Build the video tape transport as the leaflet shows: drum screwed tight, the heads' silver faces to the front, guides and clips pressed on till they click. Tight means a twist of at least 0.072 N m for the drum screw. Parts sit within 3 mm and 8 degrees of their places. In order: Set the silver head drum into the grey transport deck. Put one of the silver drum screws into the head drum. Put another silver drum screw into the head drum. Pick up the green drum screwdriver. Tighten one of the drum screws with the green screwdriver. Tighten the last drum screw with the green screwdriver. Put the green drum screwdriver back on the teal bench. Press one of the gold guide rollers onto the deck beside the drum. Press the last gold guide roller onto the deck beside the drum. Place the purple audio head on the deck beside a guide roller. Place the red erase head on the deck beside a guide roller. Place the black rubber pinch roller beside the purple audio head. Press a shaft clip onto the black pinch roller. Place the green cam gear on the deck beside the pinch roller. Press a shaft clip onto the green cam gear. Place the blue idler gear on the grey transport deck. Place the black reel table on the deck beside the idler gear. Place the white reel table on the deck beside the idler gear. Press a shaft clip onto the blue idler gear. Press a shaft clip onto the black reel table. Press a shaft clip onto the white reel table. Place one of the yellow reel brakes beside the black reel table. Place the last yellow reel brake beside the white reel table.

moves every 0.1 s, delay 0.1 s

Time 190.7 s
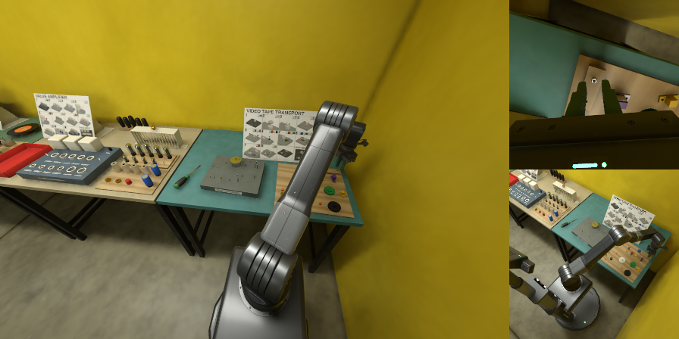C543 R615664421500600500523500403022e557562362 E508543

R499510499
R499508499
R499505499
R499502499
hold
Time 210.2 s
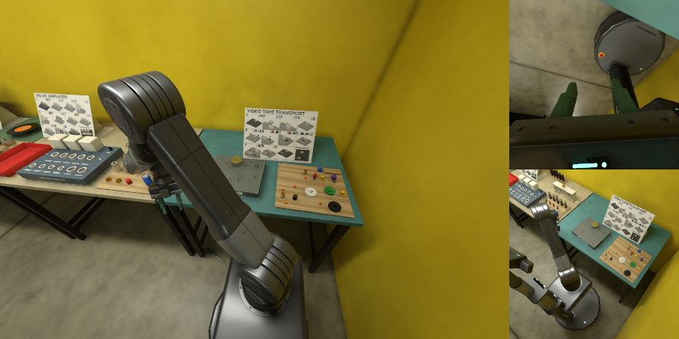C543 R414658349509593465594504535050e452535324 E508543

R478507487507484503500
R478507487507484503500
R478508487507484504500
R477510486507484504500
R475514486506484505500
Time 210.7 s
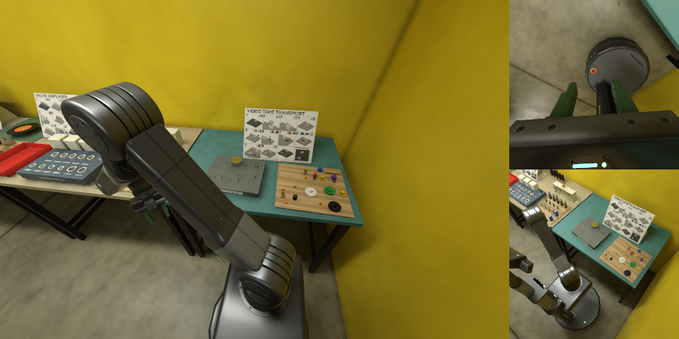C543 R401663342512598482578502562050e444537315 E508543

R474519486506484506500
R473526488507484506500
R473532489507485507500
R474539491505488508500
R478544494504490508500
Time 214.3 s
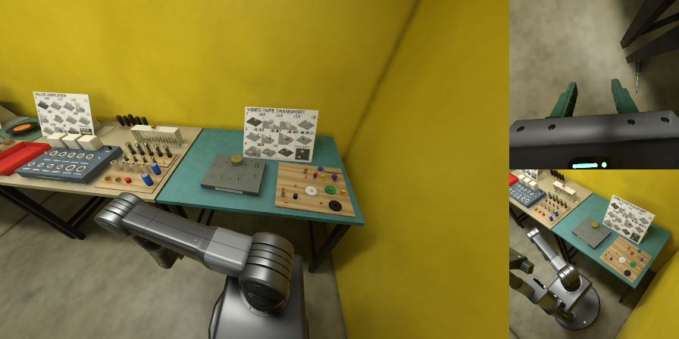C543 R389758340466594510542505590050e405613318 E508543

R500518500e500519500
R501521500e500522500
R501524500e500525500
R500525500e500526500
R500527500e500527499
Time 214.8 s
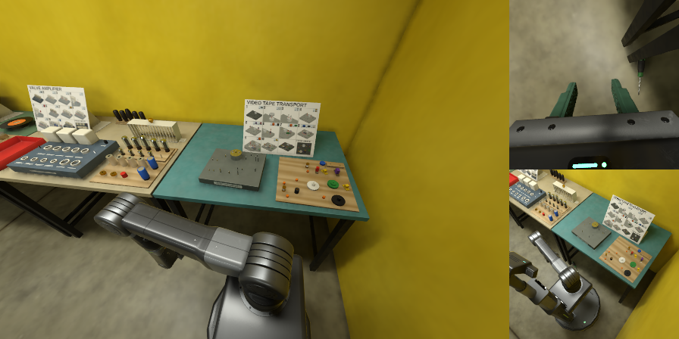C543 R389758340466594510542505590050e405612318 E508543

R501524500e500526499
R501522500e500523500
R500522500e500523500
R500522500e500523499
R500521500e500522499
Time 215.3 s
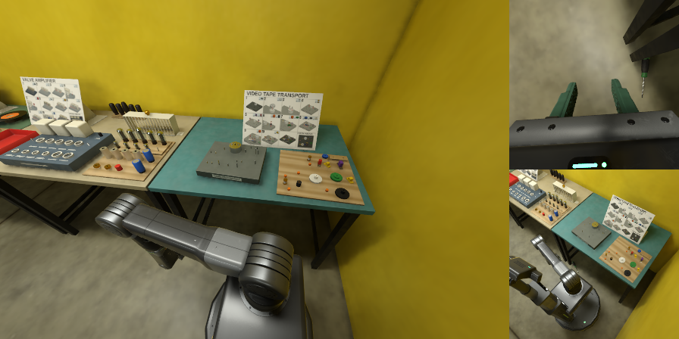C543 R389760340466594510542505590050e405614318 E508543

R500521500e500522500
R501521500e500522500
R501522500e500523500
R500522500e500523500
R500522500e500523500
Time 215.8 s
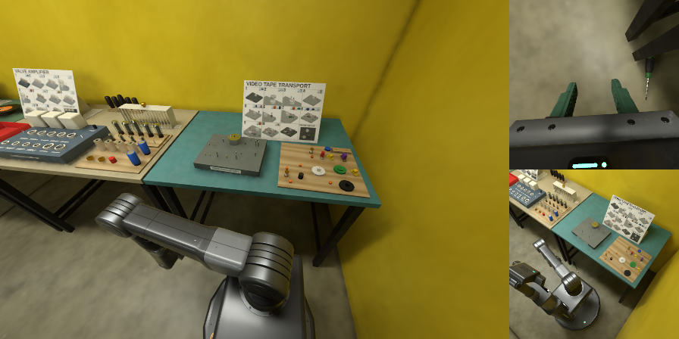C543 R389760340466594510542505590050e405614318 E508543

R500521500e500522500
R501521500e500522500
R501520500e500521500
R500521500e500522500
R500522500e500523499
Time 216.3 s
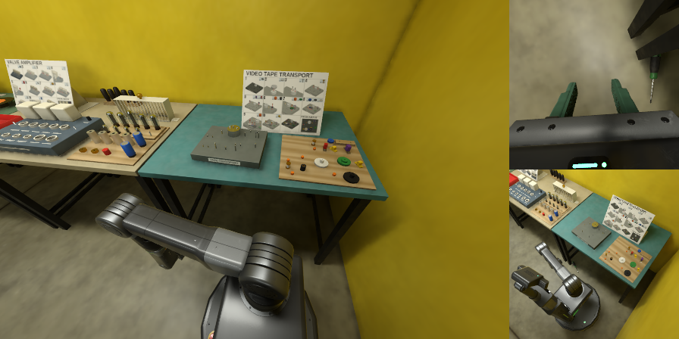C543 R389760340466594510542505590050e405614318 E508543

R500521500e500522499
R500520500e500522500
R501521500e500522500
R501522500e500523500
R500522500e500523500
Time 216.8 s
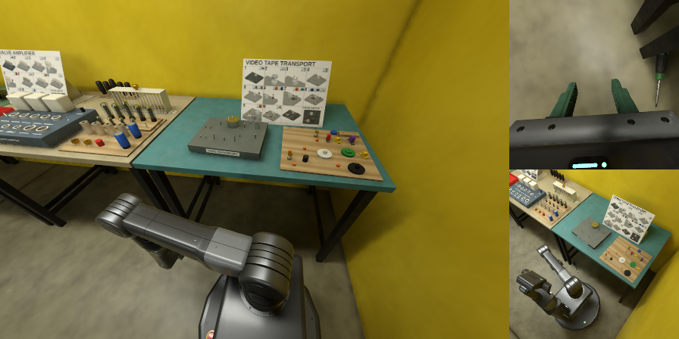C543 R389760340466594510542505591050e405614318 E508543

R500521500e500522499
R500521500e500522499
R500522500e500523500
R500522500e500523500
R501522500e500523500
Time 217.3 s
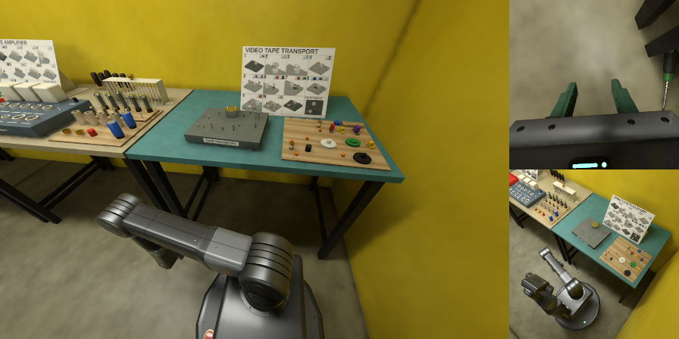C543 R389760340466594510542505591050e405614318 E508543

R501522500e500523500
R500521500e500522500
R500520500e500521499
R500520500e500522499
R500520500e500521500
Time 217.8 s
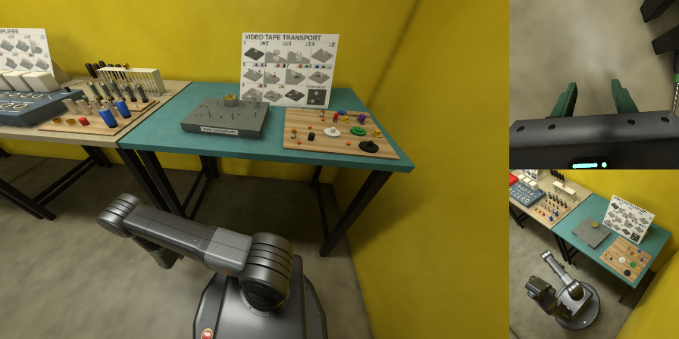C543 R389760340466594510542505590050e405614318 E508543

R500518500e500519500
R500515500e500516500
R500512500e500513499
R500509500
R501506500e500507500
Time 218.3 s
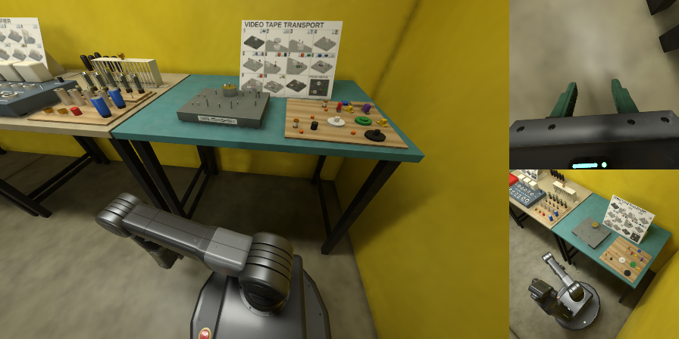C543 R389759340466594510542505590050e405612318 E508543

hold
hold
hold
hold
R510502510501501502500
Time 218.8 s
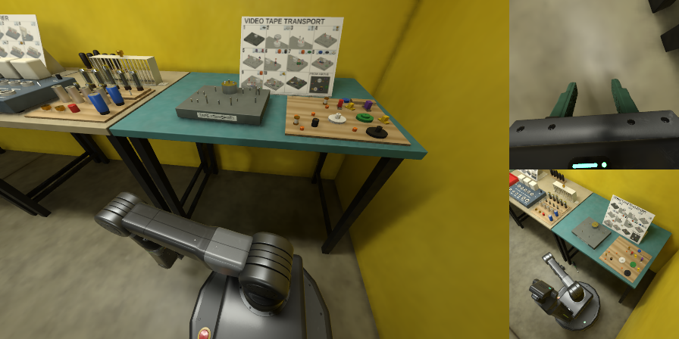C543 R389758340466594510542505590050e405612318 E508543

R521504522502502503500
R527506528503502504500
R529506531504502505500
R530506532504502505500
R529506533504502505500
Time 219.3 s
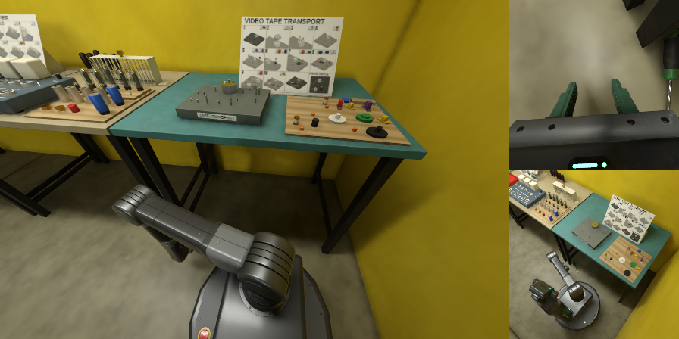C543 R400761351462591515545504589050e409617330 E508543

R527506534504503505500
R524507536504502505500
R518507539504502504500
R513508541504503504500
R506510542504503505500
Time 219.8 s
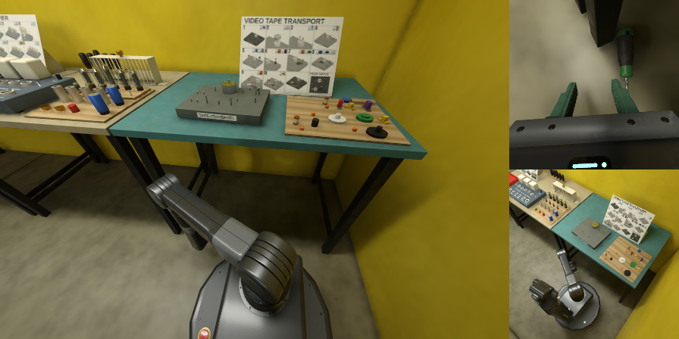C543 R414765371455586523548502588050e422624351 E508543

R501513538504502504500
R494516526
R491516512501501501500
R494510504
hold
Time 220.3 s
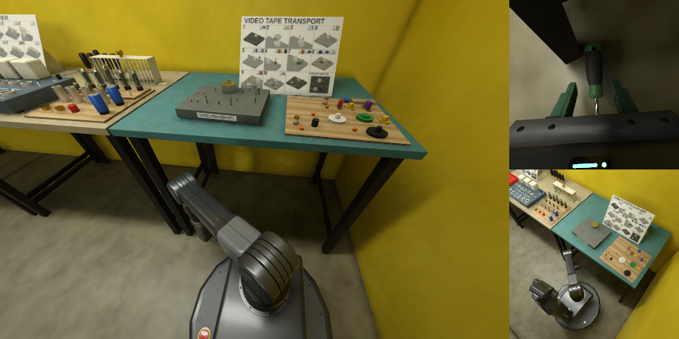C543 R413772387451582529551500586050e430634360 E508543

R499499500
hold
R500499500
hold
R498504502
R493511504
R489517506
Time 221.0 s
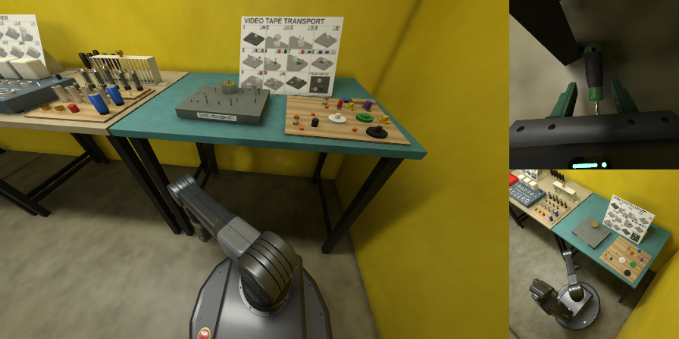C543 R412774388451582529551500586050e430635359 E508543

R488519507
R490516506
R493510504
R497504502
R499501500
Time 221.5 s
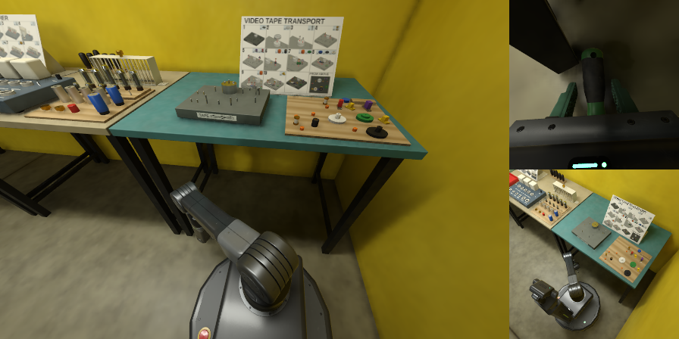C543 R407783391451582529551500586050e430644357 E508543

hold
R500499500
R500499500500501500460
R500499500500501500460
R500499500500500500460
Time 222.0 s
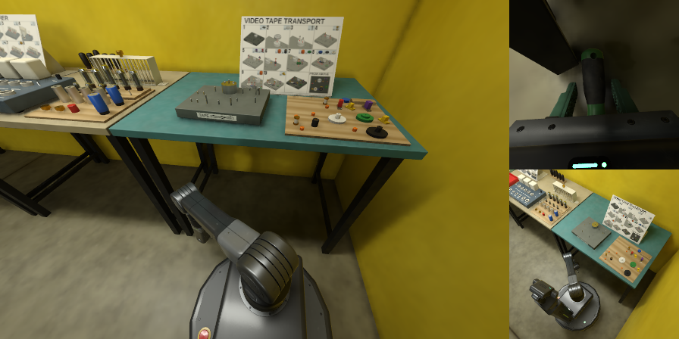C543 R406783391451582529551500586050e430645357 E508543

hold
hold
R500499500500500500467
hold
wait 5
R502493500
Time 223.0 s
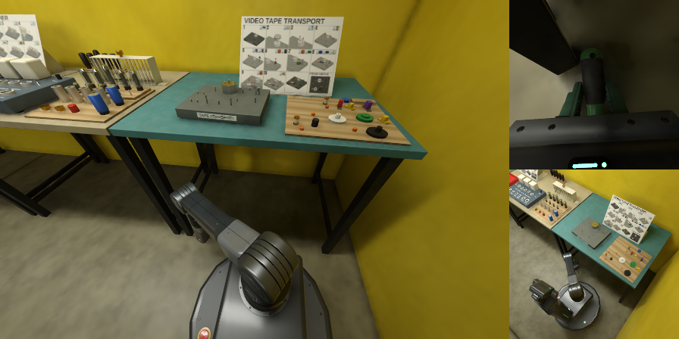C543 R406783391451582529551500586033e430645357 E508543

R505486499
R512478498
R519472495
R520469486499499498500
R517471475497498497500
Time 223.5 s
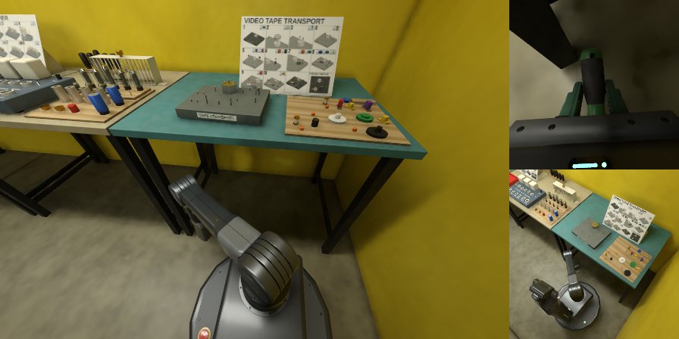C543 R413773389451582529551500586033e431636360 E508543

R509478465496498496500
R502485458496498496500
R496489454497497496500
R492491454497497496500
R486492457497498496500
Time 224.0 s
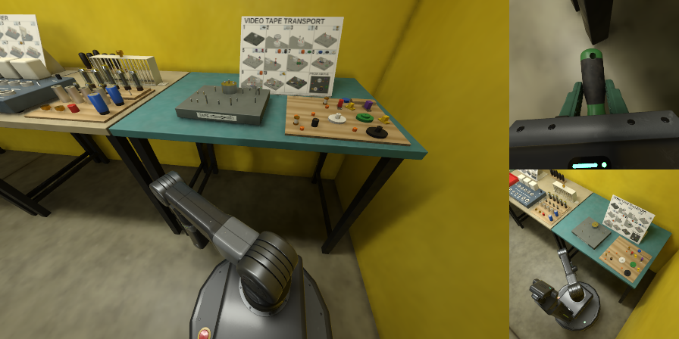C543 R415763367456587522548502588033e422623352 E508543

R480492459496498496500
R474493463496498496500
R469494468497498496500
R465494472497498496500
R464494475497498496500
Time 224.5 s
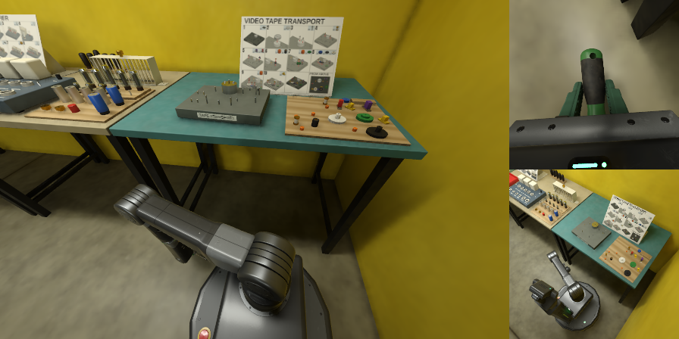C543 R401760347463592515545504589033e409616329 E508543

R470496479497498497500
R477496485498498498500
R487497492
R496499497499500500500
hold
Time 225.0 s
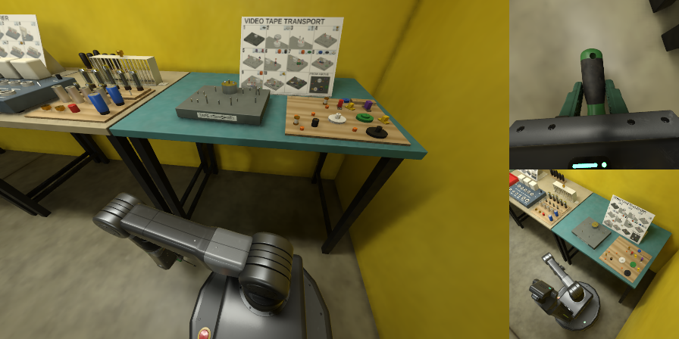C543 R389758339466594511543505590033e404612317 E508543

hold
hold
R501497500
R501494500e500495500
R500491500e500492500
R500489500e500490500
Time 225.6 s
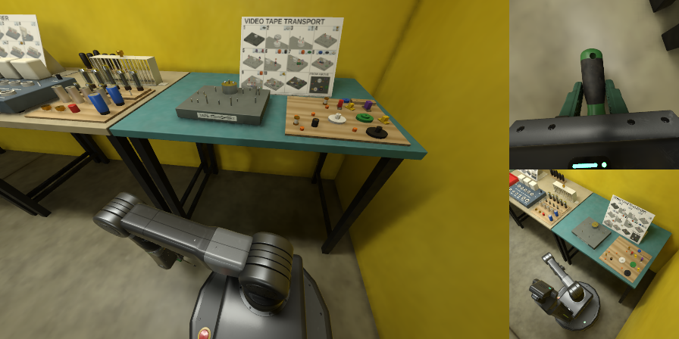C543 R389758339466594510543505590033e405612317 E508544

R500486500e500487500
R500482500e500483500
R500479500e500480500
R500476500e500477500
R501474500e500475500
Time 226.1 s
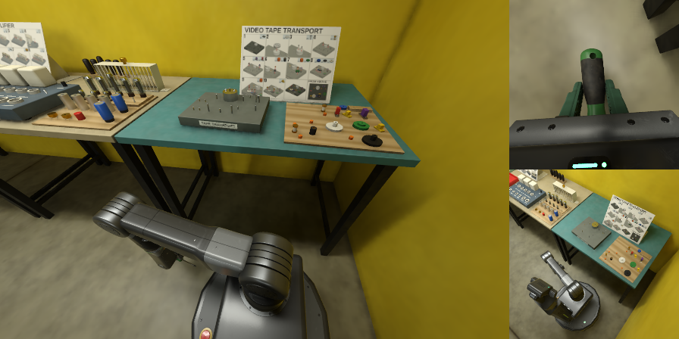C543 R389757339466594510543505590033e405611317 E508543

R501475500e500475500
R500476500e500477500
R499477500e500478500
R500478500e500479500
R500479500e500480500
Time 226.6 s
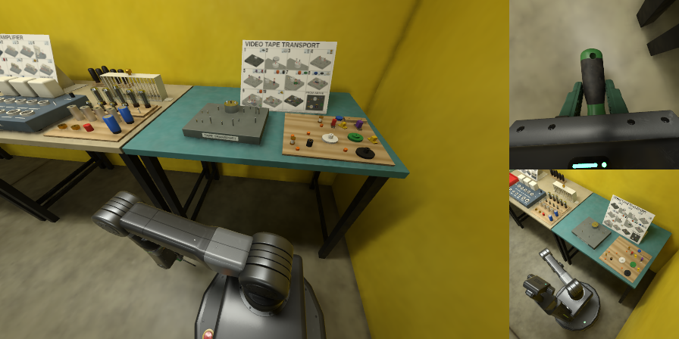C543 R389757339466594510543505590033e405610317 E508543

R500479500e500480500
R500479500e500480500
R500479500e500480500
R501480500e500480500
R501480500e500481500
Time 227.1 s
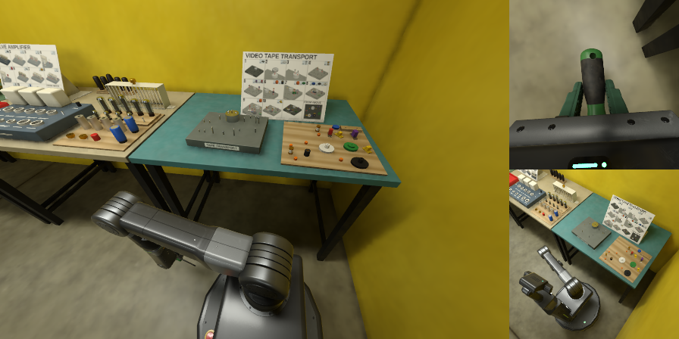C543 R389756339466594510543505590033e405610317 E508543

R500480500e500481500
R500480501e500481500
R500482500e500483500
R500483500e500484500
R500484500e500485500
